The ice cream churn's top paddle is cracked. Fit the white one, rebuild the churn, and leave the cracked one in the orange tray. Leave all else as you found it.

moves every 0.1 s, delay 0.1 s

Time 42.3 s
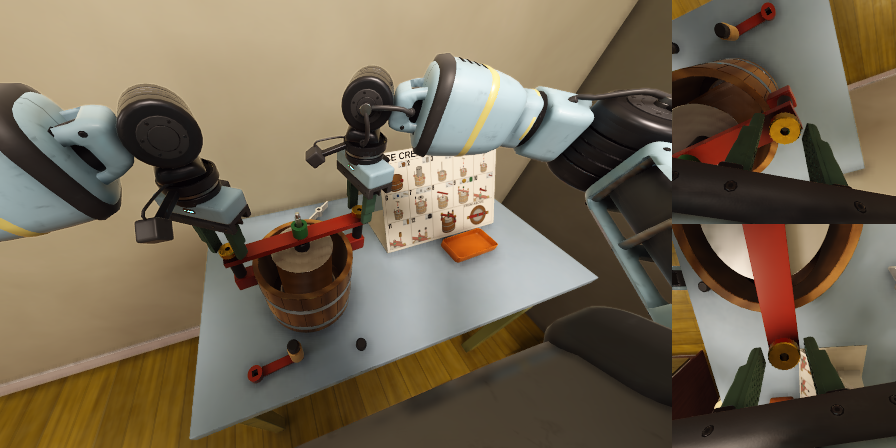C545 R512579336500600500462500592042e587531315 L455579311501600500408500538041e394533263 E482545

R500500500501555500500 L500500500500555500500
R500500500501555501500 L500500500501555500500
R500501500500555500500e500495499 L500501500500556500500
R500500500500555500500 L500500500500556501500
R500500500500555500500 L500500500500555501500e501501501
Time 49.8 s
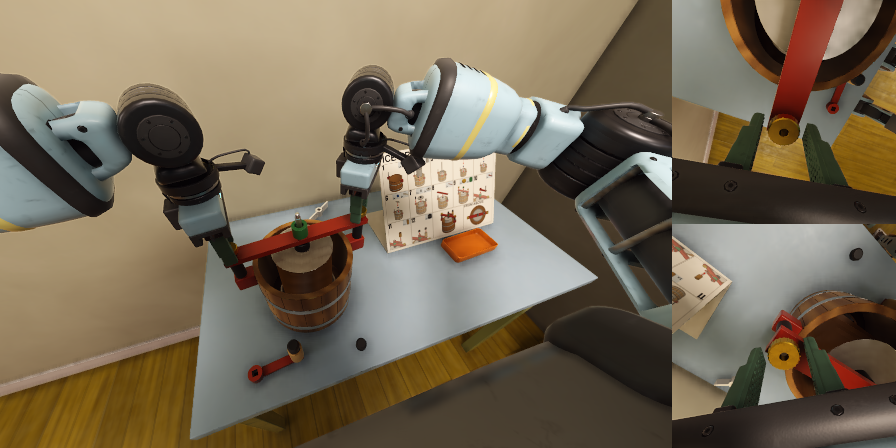C545 R512579337500600500464500407041e586534316 L455579311500600500540500408042e395528262 E482545

R500500500500545500500 L500500500500545500500
R500500500501552500500 L500500500500552500500e499503500
R500500500501555500500 L500501500500555500500
R500500500500555500500e501494499 L500500500500556500500
R500500500500555500500 L500500500500555500500
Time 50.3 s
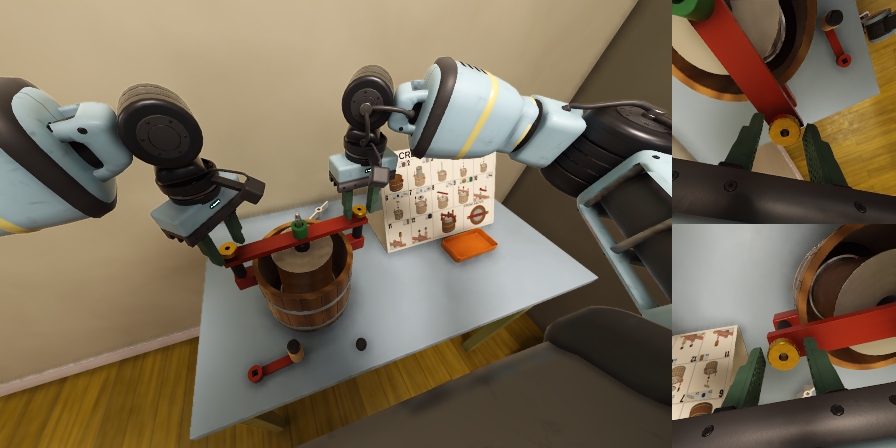C545 R512579336500600500404500471041e587534316 L455579311500600500452500412042e395530263 E482545

R500500500501556500500 L500500500500555500500
R500500500501555501500 L500500500500555500500e499504500
R500500500500555501500e502496499 L500500500500555500500
R501500500500555500500 L500500500500555500500
R500499500500555500500 L500500500501555500500
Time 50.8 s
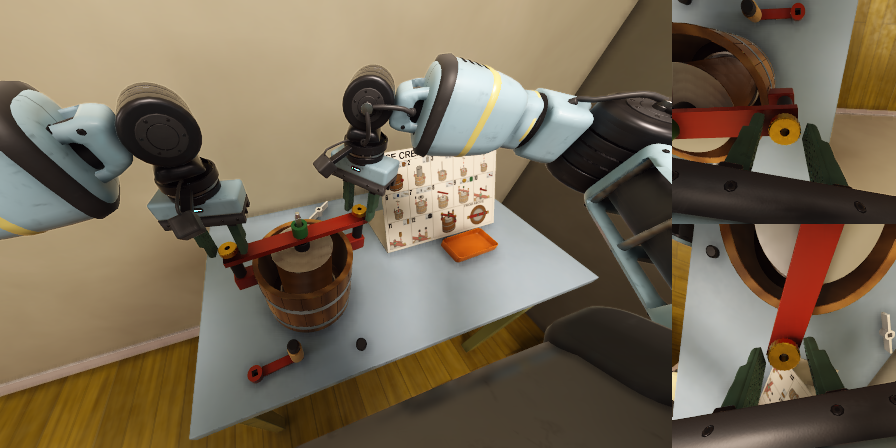C545 R512578336500600500427500569041e587531315 L455579311501600500400501498042e394532263 E482545

R500501500500555500500 L500501500500555500500e501502501
R500500500500555500500 L500500500500555501500
R500500500501555500500e500495500 L500500500500556500500
R500500500501555500500 L500501500500555500500
R499500500500555500500e499494499 L500500500501555500500
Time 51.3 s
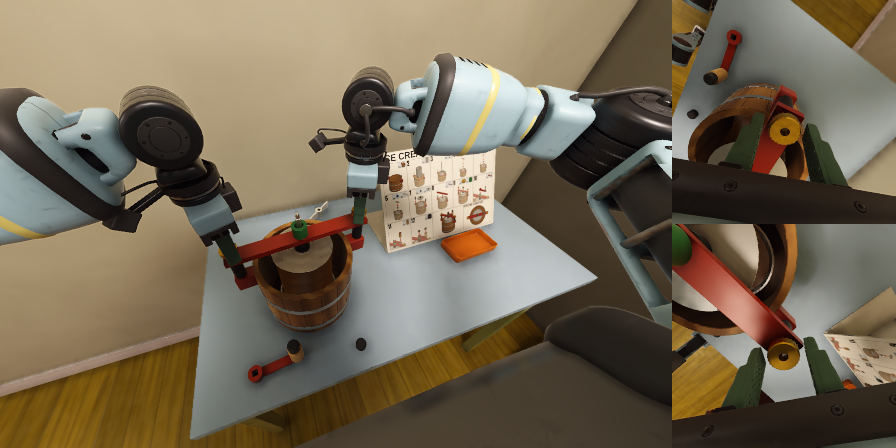C545 R512579337500600500523500597041e587530315 L455579311501600500448501585042e395535264 E482545

R500501500500555500500 L500500500501555500500e501501501
R500500500501555500500 L500500500500555501500
R500499500501555501500 L500499500500555500500
R501500500500556500500 L500501500500555500500e501503501
R500500500500555500500 L499500500500555500500
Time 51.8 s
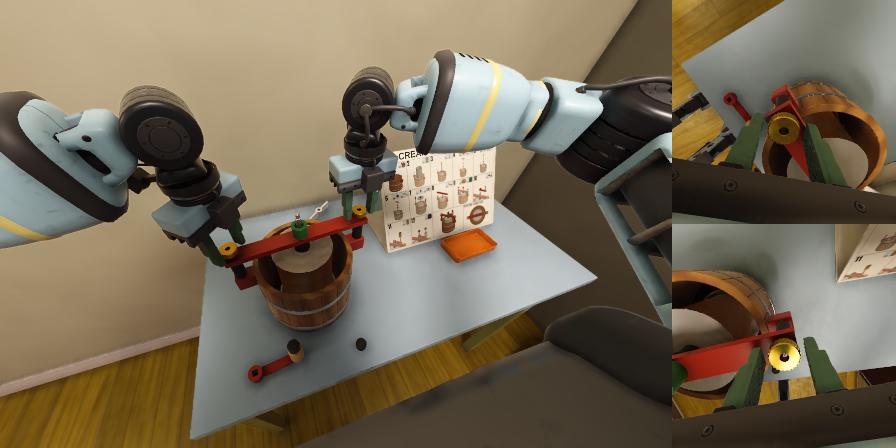C545 R512579337500600500596500529041e587527315 L455579311501600500548500588042e395537264 E482545

R499500500500555500500 L500500500500555500500
R500500500500555500500e500493498 L500501500500555500500e500501500
R500500500501555500500 L500500500501555500500
R500500500501555500500 L500499500501556500500
R500500500500555500500 L500500500500556500500
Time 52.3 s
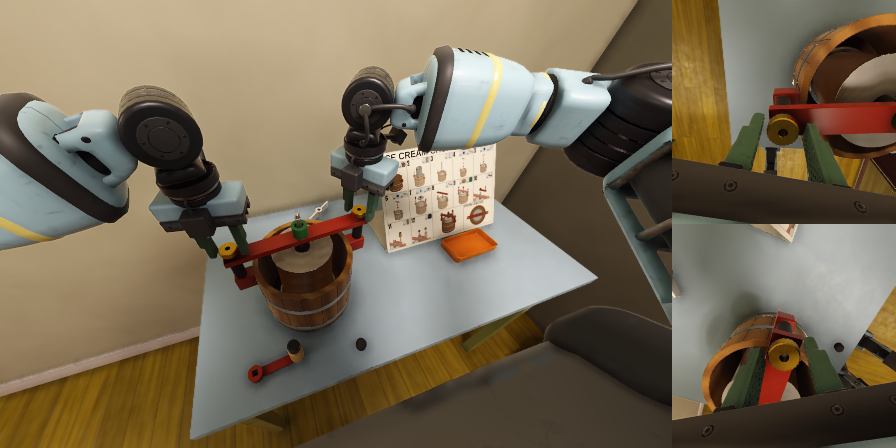C545 R512579337500600500573500432041e587524314 L455579311501600500600499503042e395538264 E482545

R500500500500554500500e500493498 L500501500500554500500e500500500
R500500500500549500500 L500500500500548500500
R500499500500540500500 L500499500500540500500
R500500500500524500500 L500500500500524500500
hold
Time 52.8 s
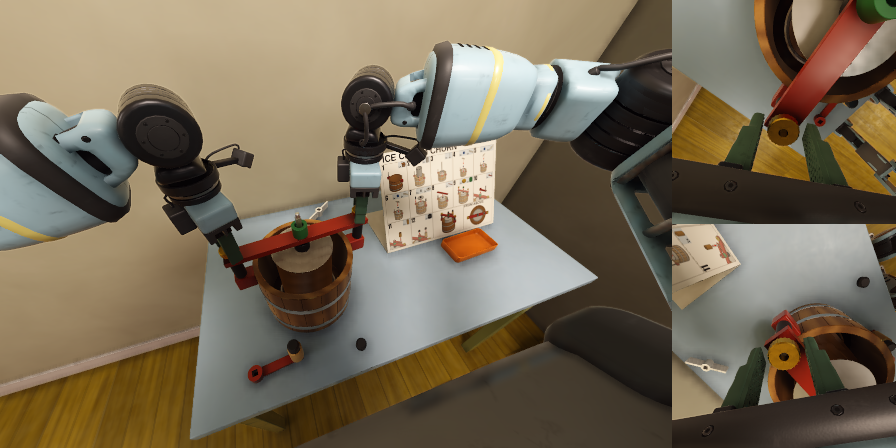C545 R512579337500600500495500400041e586521313 L455579311501600500566500425042e395539264 E482545

hold
hold
R500500500500500500492 L500500500500500500492
hold
R500500500500500500492
R500500500500500500492 L500500500500500500492
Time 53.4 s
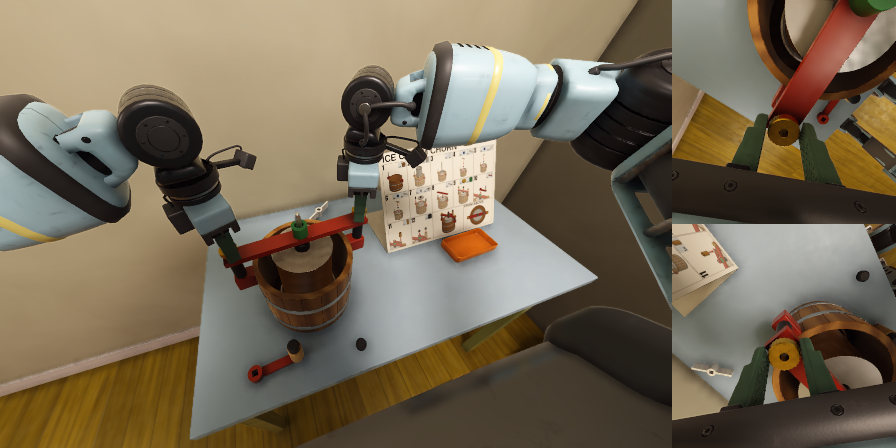C545 R512579337500600500492500400033e586521313 L455579311501600500564500423034e395539264 E482545

R500500500500500500492
L500500500500500500492
R500500500500500500492
L500500500500500500492
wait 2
R500500500500491500500 L500500500500491500500
R500500500500475500500 L500500500500475500500
R500500500500460500500e501502500 L500500500500460500500e499497499
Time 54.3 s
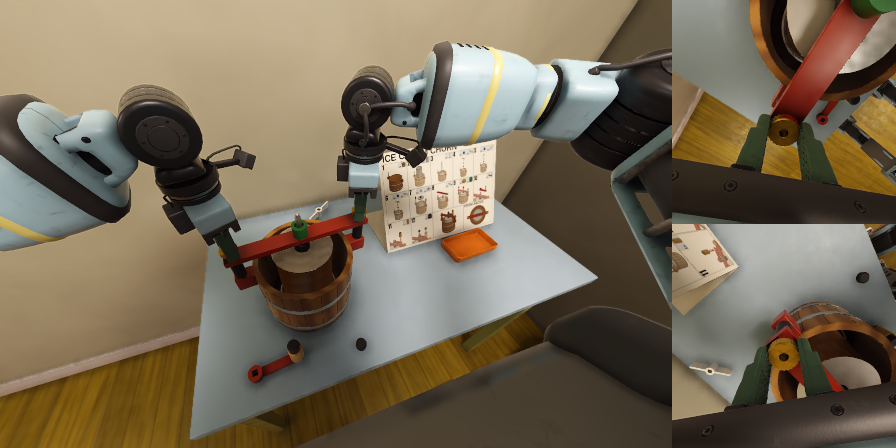C545 R512579336500600500497500400029e586521313 L455579311501600500568500427029e395539264 E482545

R500500500500451500500 L500500500500451500500
R500500500500447500500 L500500500500447500500
R500500500499445500500 L501500500500445500500e499497499
R500500500499444500500 L501500500500444500500
R500500500499444500500e500504501 L501500500500445500500
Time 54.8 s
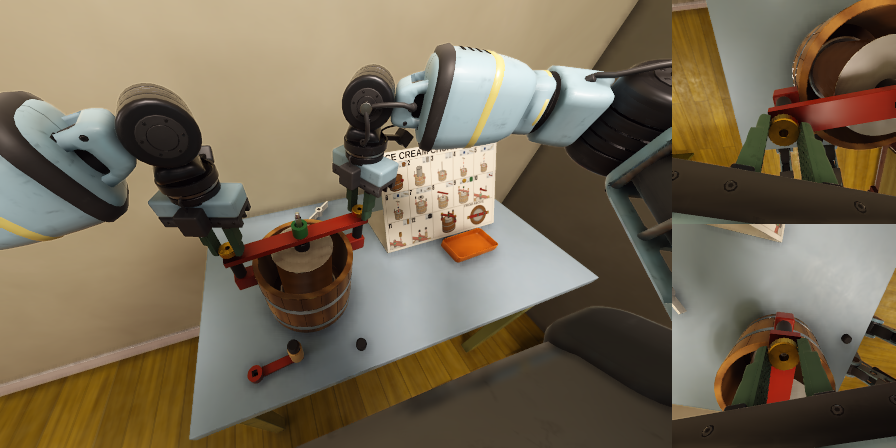C545 R512578336500600500577500436029e587524314 L455579311500600500600500508029e395537264 E482545

R500500500499445500500 L501500500500445500500
R500500500499445499500 L501500500500445500500
R500500500499445499500 L501500500500445499500e500497500
R500500500499445499500 L501500500500445499500
R500500500500445499500e498503501 L501500500500445500500
